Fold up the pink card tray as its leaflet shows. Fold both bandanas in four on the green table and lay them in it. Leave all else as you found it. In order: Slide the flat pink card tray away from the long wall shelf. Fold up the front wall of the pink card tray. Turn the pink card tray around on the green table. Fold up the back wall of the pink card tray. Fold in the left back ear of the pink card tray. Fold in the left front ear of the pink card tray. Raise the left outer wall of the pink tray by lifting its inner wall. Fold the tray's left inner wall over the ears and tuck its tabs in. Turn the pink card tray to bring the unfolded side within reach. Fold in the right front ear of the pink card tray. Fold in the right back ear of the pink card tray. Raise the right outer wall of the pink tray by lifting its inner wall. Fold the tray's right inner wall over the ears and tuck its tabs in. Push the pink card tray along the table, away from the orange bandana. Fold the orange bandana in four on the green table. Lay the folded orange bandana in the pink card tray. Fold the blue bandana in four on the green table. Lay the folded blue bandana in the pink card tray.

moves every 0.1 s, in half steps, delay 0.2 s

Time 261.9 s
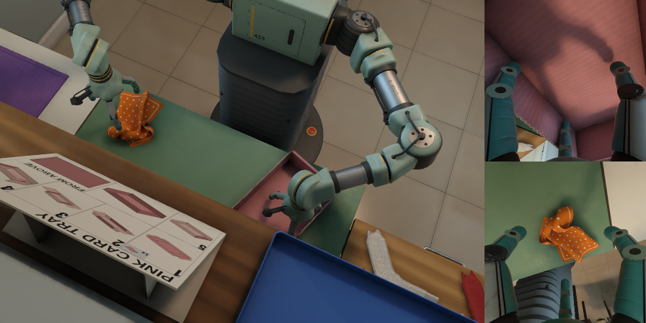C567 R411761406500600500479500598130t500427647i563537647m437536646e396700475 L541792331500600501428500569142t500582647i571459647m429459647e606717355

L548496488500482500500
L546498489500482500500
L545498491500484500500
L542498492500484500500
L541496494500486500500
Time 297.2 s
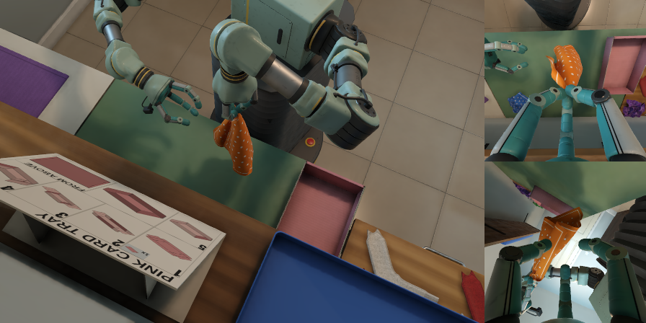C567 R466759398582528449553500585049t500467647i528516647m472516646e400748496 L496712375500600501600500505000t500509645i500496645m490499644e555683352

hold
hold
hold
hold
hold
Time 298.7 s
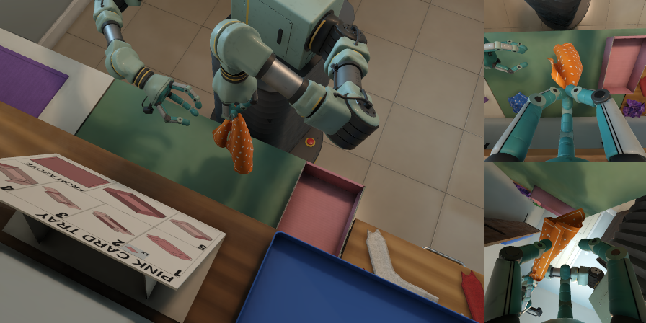C567 R466759398582528449553500585049t500467647i528516647m472516646e400748496 L496712375500600501600500505000t500509645i499496645m490499644e555683352

hold
hold
hold
hold
hold
hold
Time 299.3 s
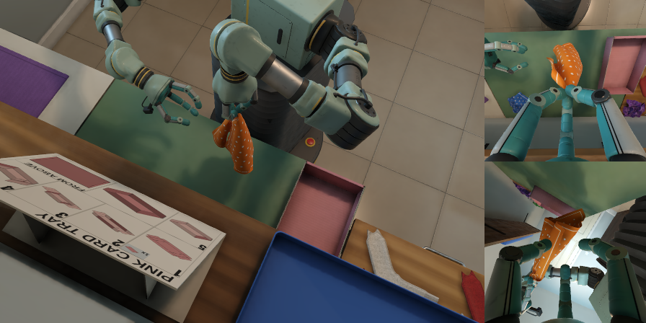C567 R466759398582528449553500585049t500467647i528516647m472516646e400748496 L496712375500600501600500505000t500509645i499496645m490499644e555683352

hold
hold
hold
hold
hold
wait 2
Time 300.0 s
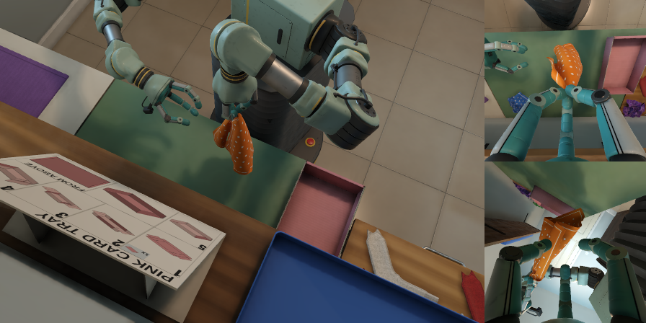C567 R466759398582528449553500585049t500467647i528516647m472516646e400748496 L496712375500600501600500505000t500509645i499496645m490499644e555683352

hold
hold
hold
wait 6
R506498501500510500500t500498500i502501500m498501500
R511498501498518499500t500493500i506504500m494504500
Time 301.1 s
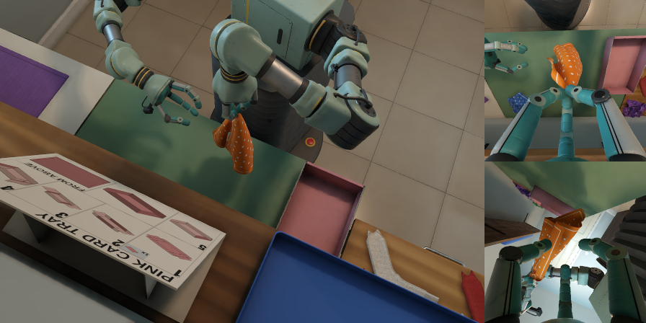C567 R466759398582528449553500585049t500467647i528516647m472516646e400748496 L496712375500600501600500505000t500509645i499496645m490499644e555683352

R516500499498524499500t500493500
R520500496498526499500m495503500e496480513
R525500495498526499500
R528500494499526497500
R524502492499522497500
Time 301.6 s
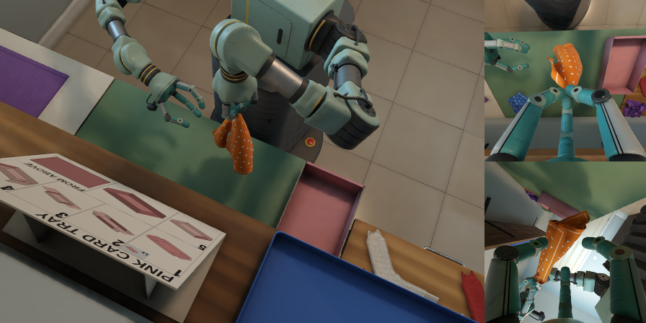C567 R468759398574527439563501577062t500461647i534519647m466520646e400746499 L496712375500600501600500505000t500509645i499496645m490499644e555683352

R520498496498516499500
R524498501e497486487
R521498502500508500500e508546497
R519502498501514498500e517590502
R516500495501522498500e525604499
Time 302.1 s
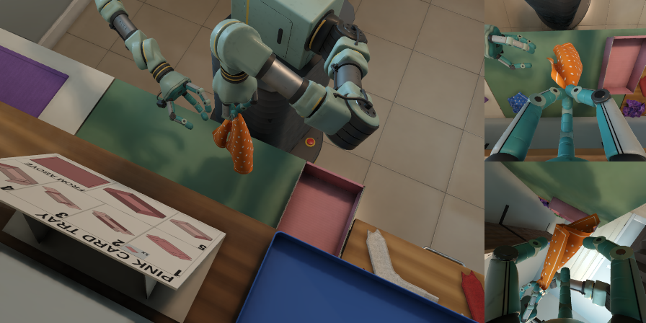C567 R472759396565525428574501567064t500460647i534520647m465520646e398736498 L496712375500600501600500505000t500509645i499496645m490499644e555683352

R517500493498526499500
R514498494498528499500
R512498490496524498500
R514500480
R517504471
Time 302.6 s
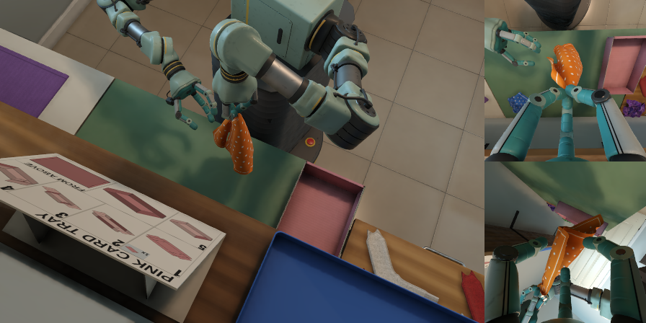C567 R476760395554525419583500555064t500460647i534520647m465520646e403757498 L496712375500600501600500505000t500509645i499496645m490499644e555683352

R522508466500502500500
R521508468
R521506471
R518506473
R516504477e509504469
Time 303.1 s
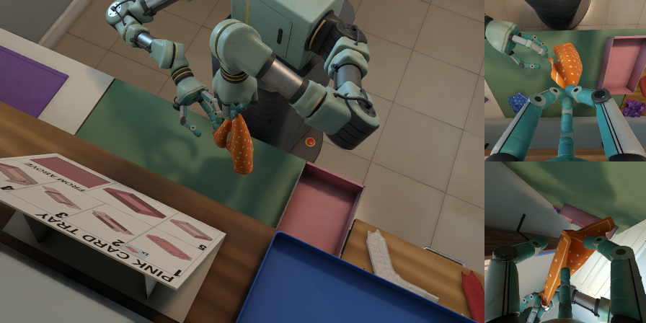C567 R480762389548524416587500550064t500460647i534520647m465520646e408766490 L496712375500600501600500505000t500509645i499496645m490499644e555683352

R513504482
R509502487
hold
R504498497
R502498501
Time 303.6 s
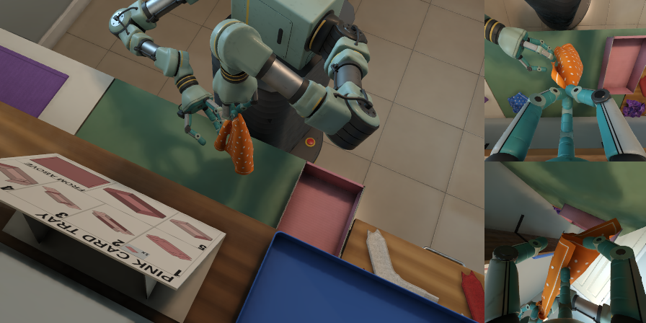C567 R483763383548524416587500550064t500460647i534520647m465520646e410768484 L496712375500600501600500505000t500509645i499496645m490499644e555683352

hold
hold
hold
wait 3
R498494513
R496492522
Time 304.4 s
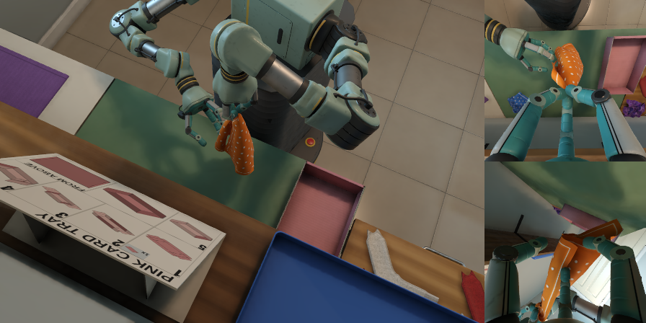C567 R483763383548524416587500550064t500460647i534520647m465520646e411768483 L496712375500600501600500505000t500509645i499496645m490499644e555683352

R497492532
R504494533
R510498525
R515500514
R518502500
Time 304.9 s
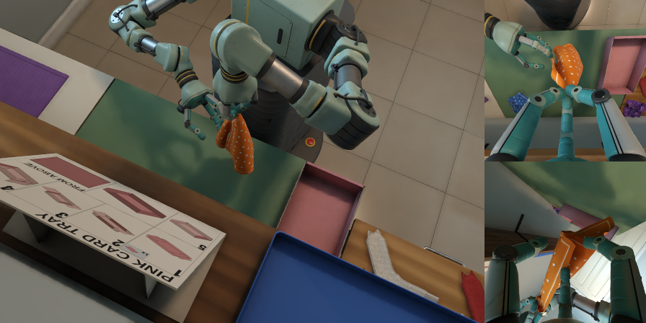C567 R482762388548524416587500550064t500460647i534520647m465520646e410768487 L496712375500600501600500505000t500509645i499496645m490499644e555683352

R517502488
R513502482
R510504480e504498479 Lt500477485
R505502485e499494484
R499500488e498494490
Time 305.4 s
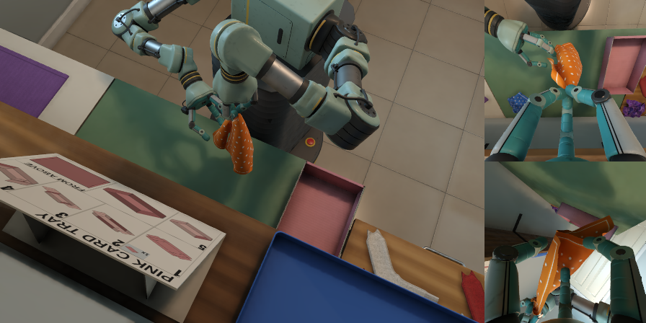C567 R486763387548524416587500550064t500460647i534520647m465520646e412771485 L496712375500600501600500505000t500509645i499496645m490499644e555683352

hold
hold
hold
R502498501
hold
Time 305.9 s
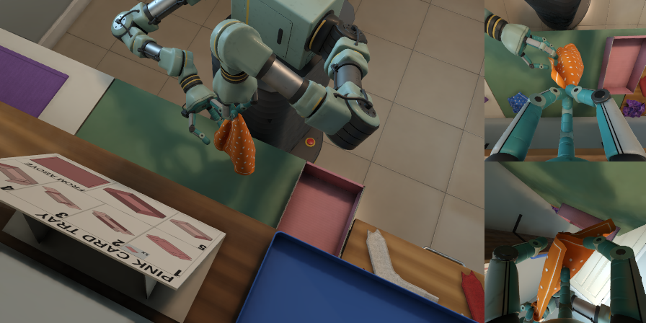C567 R485764385548524416587500550064t500460647i534520647m465520646e412770483 L496712375500600501600500505000t500509645i499496645m490499644e555683352

hold
hold
Rt500504500i497498500m503498500
R499498502t500505500i495497500m504498500
Rt500506500m504498500
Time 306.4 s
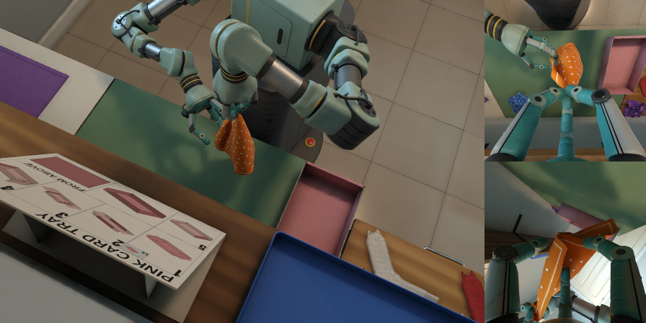C567 R485764384548524416587500550063t500461647i534520647m466520646e412770483 L496712375500600501600500505000t500509645i499496645m490499644e555683352

R497496501t500506500i495497500m504498500
Rt500506500i495497500m504498500
Rt500506500i495497500m504498500
R499498502t500506500i495497500m504498500
R497498501t500506500i495497500m504497500
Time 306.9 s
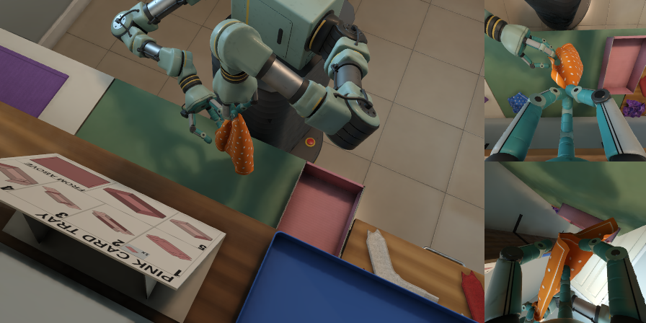C567 R485764384548524416587500550048t500469647i527516647m471517646e412770484 L496712375500600501600500505000t500509645i499496645m490499644e555683352

Rt500506500i495497500m504497500
Rt500506500i495497500m504497500
R500498500t500505500i495497500m504498500
Rt500505500i495497500m504498500
R498498499t500505500i495497500m504498500
